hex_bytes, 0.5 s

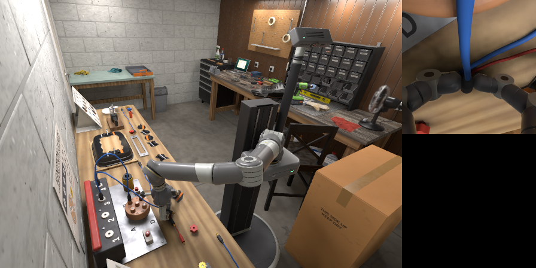R -117 856 709, 19 98 4, 5 -5 100, 10, tips 0 -20 157, 30 121 160, 0 14 159, -30 117 163. Base. Camera 867, 3 49 87, 100 -5 0

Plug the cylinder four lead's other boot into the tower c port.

7F884E5148069FA7BAFFF8008207EA8007648658007D77E180079584F800800800
